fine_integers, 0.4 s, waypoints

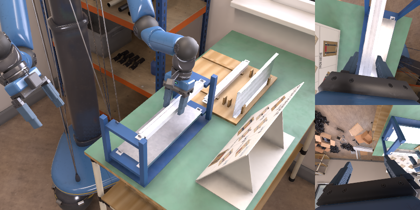R 606 -261 365, 51 31 -80, -64 76 -11, 94. L 597 155 199, 10 -22 -97, -91 -41 0, 52. Camera 1384 -329 1070, -64 34 -68, 46 89 1
60611,-26066,36459,-9098,23392,1524,9400,59662,15522,19943,25108,-16287,3128,5161

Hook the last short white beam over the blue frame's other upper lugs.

60591,-26063,36484,-9080,23395,1516,9400,58935,18126,23905,25354,-16347,3967,5161
